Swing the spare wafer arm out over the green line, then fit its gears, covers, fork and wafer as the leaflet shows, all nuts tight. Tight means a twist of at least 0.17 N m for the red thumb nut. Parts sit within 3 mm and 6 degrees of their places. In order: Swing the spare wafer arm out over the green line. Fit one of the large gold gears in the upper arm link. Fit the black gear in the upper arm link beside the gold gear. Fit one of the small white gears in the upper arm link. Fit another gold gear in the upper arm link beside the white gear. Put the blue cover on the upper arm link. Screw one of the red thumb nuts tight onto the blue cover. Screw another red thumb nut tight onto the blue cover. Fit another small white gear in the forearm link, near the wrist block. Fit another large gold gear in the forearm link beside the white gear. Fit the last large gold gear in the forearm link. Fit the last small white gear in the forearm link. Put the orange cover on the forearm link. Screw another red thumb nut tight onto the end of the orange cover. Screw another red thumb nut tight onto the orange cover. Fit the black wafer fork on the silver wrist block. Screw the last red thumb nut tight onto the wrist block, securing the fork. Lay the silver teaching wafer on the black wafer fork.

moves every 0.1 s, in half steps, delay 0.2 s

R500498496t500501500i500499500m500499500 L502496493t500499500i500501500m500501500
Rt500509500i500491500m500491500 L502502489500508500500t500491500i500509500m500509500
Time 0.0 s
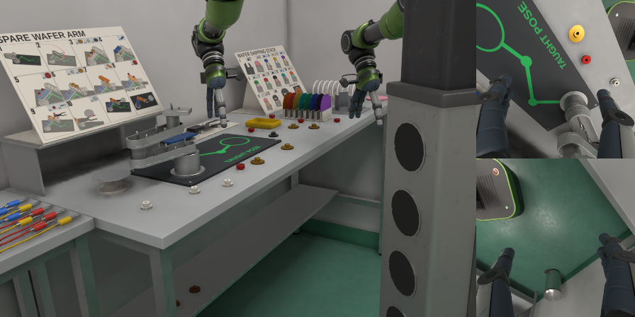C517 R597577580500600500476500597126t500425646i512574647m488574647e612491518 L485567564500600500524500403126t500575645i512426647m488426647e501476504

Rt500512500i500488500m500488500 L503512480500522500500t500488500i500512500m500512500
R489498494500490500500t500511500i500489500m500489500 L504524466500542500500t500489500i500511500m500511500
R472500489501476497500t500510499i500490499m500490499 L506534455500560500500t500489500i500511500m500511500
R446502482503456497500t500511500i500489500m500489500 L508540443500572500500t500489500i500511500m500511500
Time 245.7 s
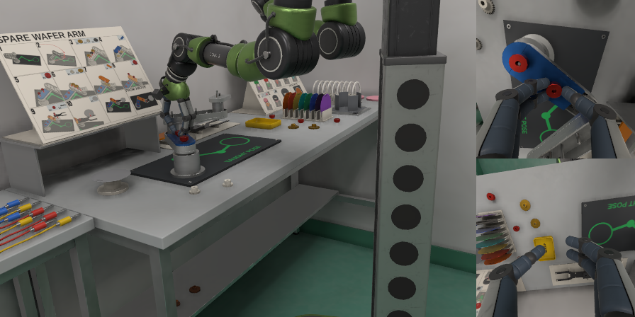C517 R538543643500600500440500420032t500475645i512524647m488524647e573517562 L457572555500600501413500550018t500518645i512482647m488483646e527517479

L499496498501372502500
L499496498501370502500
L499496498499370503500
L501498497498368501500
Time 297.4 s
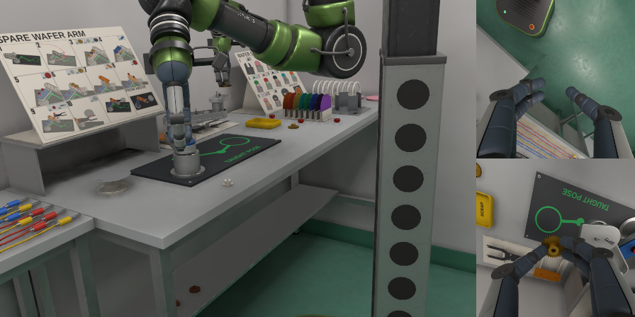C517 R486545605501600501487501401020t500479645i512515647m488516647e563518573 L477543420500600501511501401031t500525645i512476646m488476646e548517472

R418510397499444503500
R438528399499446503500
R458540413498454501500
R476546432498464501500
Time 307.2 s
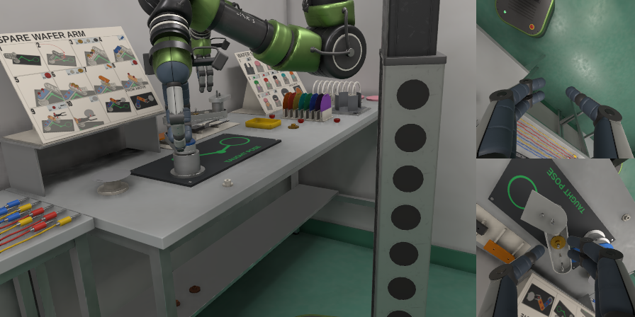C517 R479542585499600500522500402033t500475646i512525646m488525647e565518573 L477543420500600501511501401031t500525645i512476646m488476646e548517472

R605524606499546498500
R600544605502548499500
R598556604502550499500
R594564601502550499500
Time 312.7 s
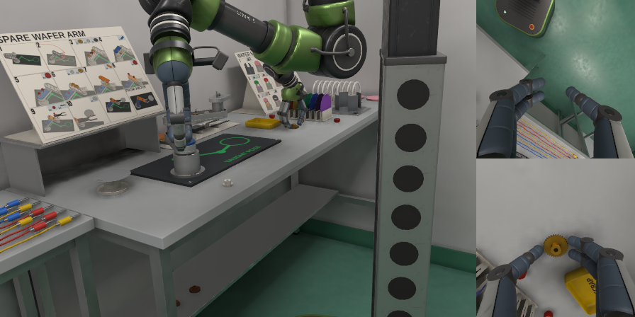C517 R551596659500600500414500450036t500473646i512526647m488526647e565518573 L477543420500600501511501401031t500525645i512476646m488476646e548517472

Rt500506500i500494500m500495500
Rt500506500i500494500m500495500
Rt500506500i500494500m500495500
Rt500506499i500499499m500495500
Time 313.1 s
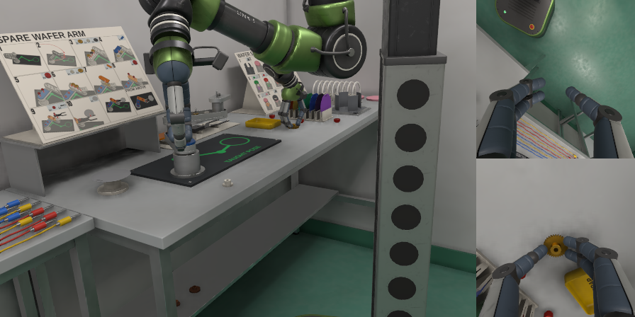C517 R551596659500600500414500450022t500480646i512519647m488520647e565518573 L477543420500600501511501401031t500525645i512476646m488476646e548517472

Rt500502499i500497499m500499500
Rt500508497i500493497m500495498
Rt500514494i500488496m500490496
Rt500518492i500484494m500486494
Rm500486495
R499490498
R499472498
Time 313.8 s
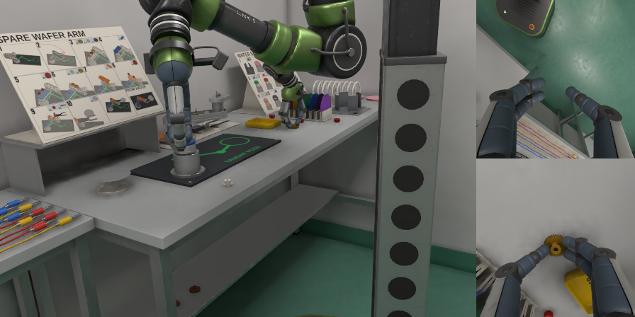C517 R551596659500600500414500450020t500482646i512519647m488519647e565518573 L477543420500600501511501401031t500525645i512476646m488476646e548517472

R488446490500496500500
R468424474500488500500
R445410452500478500500
R423406433500470500500
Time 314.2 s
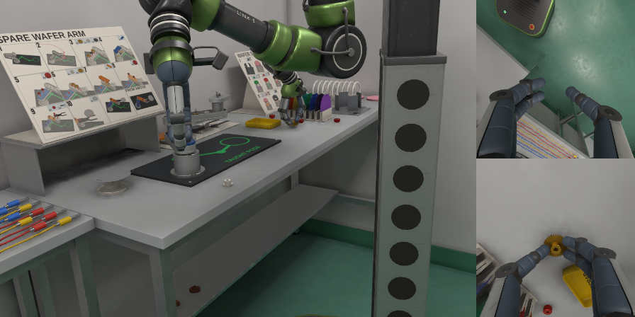C517 R549590658500600500415500448020t500482646i512519647m488519647e566518571 L477543420500600501511501401031t500525645i512476646m488476646e548517472

R408408422500466500500
R399412414500462500500
R396414411500460500500
R394416412498460501500
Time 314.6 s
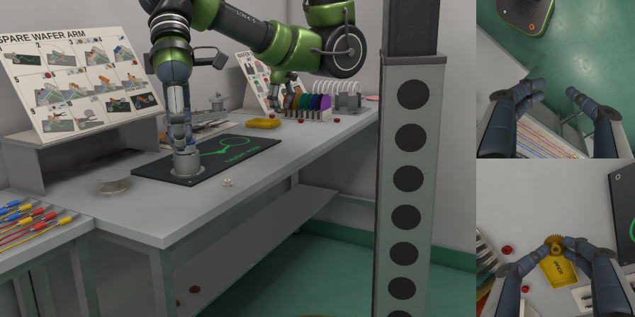C517 R535575647501600500425501434020t500482646i512519647m488519647e571518564 L477543420500600501511501401031t500525645i512476646m488476646e548517472

R393420410498458501500
R391422411498458501500
R391424411498456501500
R388426410496456501500
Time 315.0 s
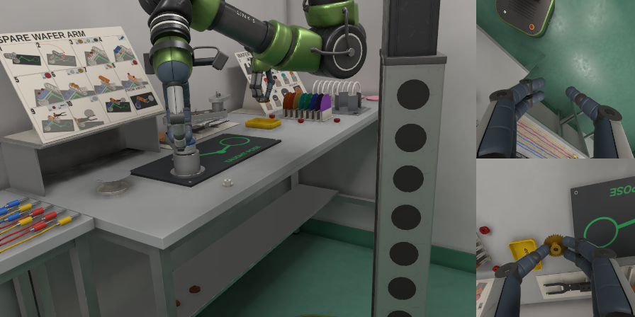C517 R518562633501600501441501419020t500482646i512519647m488519647e575517565 L477543420500600501511501401031t500525645i512476646m488476646e548517472

R388432410496454501500
R386436409498452501500
R386444409498450501500
R385452407499448503500
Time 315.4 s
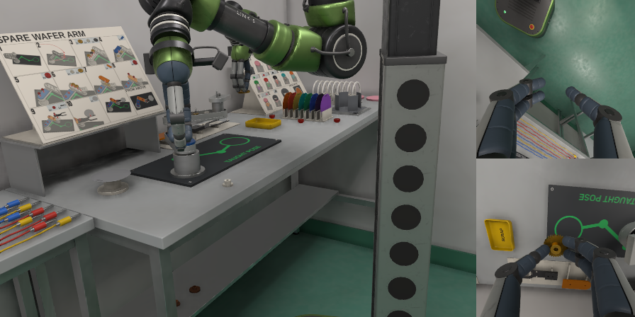C517 R501551619501600501463501407020t500482646i512519647m488519647e571518571 L477543420500600501511501401031t500525645i512476646m488476646e548517472

R386464404498446501500
R387476400498446501500
R389490395498446501500
R392504391498446501500
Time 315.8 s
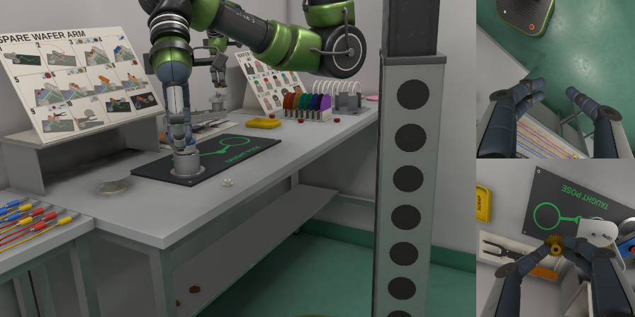C517 R483545604501600501491501400020t500482646i512519647m488519647e561518574 L477543420500600501511501401031t500525645i512476646m488476646e548517472

R401518392498448501500
R411530397499452503500
R426538408499460503500
R446542426499470503500
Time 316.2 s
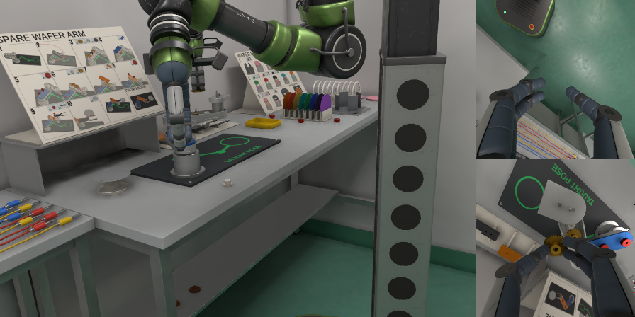C517 R467547587501600501519501402020t500482646i512519647m488519647e552517572 L477543420500600501511501401031t500525645i512476646m488476646e548517472

R464540450498478501500
R480536469
R490526485
R495518493499496503500
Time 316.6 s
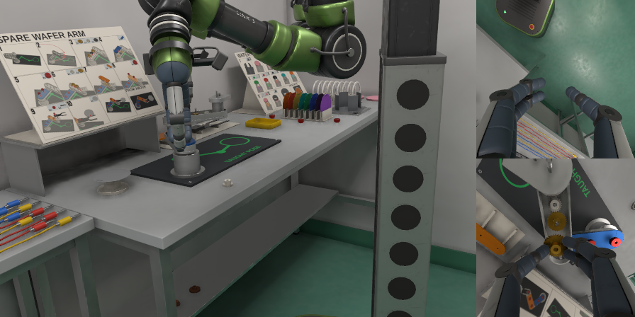C517 R459554578501600501533500406020t500482646i512519647m488519647e548517571 L477543420500600501511501401031t500525645i512476646m488476646e548517472

hold
hold
R502500499
hold
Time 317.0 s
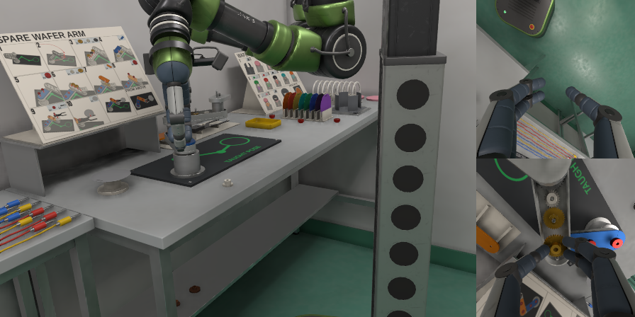C517 R458556577500600500534500406020t500482646i512519647m488519647e548517571 L477543420500600501511501401031t500525645i512476646m488476646e548517472

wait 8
R503498501
hold
hold
R503500503
R503504503498502501500
R505508502
R505512502
R504512500
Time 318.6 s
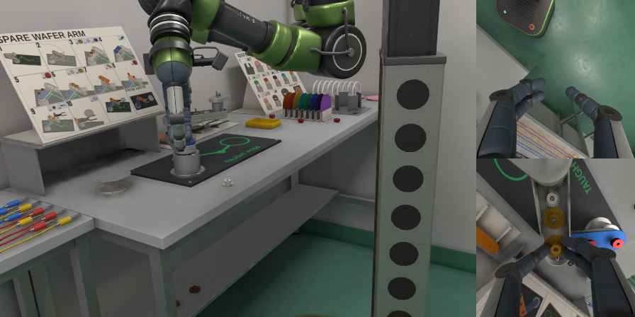C517 R459557577500600500534500406020t500482646i512519647m488519647e549517571 L477543420500600501511501401031t500525645i512476646m488476646e548517472

R503512501
R503512501
R503514501
R503512501500506500500
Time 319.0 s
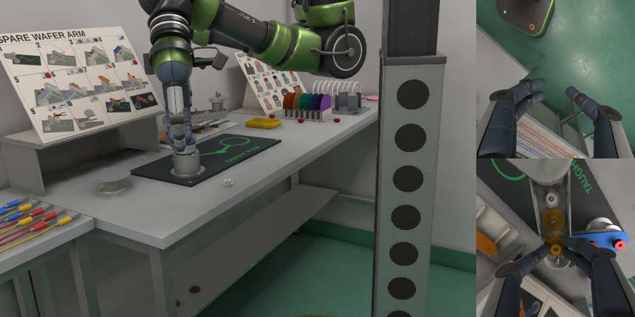C517 R459559577500600500534500406020t500482646i512519647m488519647e549517571 L477543420500600501511501401031t500525645i512476646m488476646e548517472

R502512499500514500500
R502510499500522500500
R502510499500528500500
R502508499500526500500
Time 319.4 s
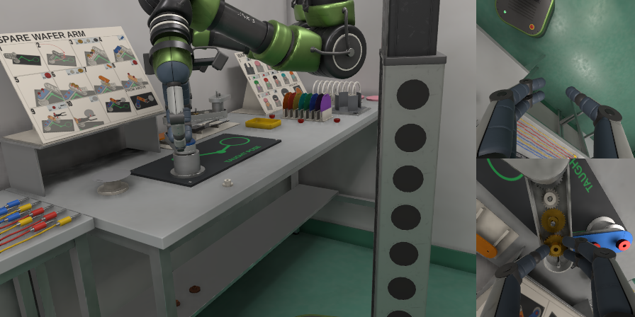C517 R459561577500600500528500404020t500482646i512519647m488519647e549517571 L477543420500600501511501401031t500525645i512476646m488476646e548517472

R503504501
hold
hold
hold
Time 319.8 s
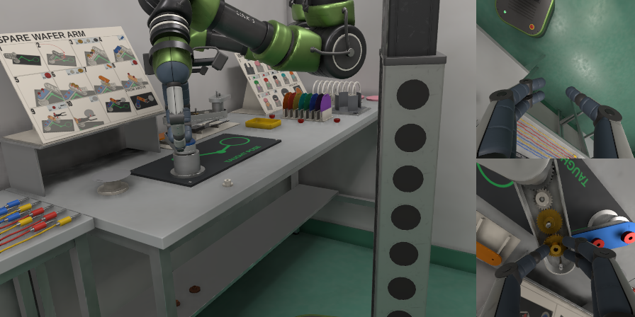C517 R459562577500600500517500402020t500482646i512519647m488519647e547516571 L477543420500600501511501401031t500525645i512476646m488476646e548517472

hold
Rt500512495i500489496m500490496
Rt500502498i500498498m500498498
Rt500494500i500504500m500504500
Rt500493500i500505500m500505500
Rt500493501i500505500m500505500
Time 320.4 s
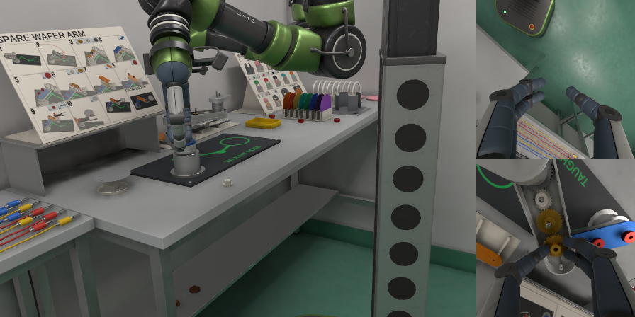C517 R459562577500600500517500401021t500481645i512519646m488520646e547516571 L477543420500600501511501401031t500525645i512476646m488476646e548517472

Rt500494501i500505500m500502500
Rt500494501
R501498502t500494501i500505501
R503482501t500494501
R504464499t500493501
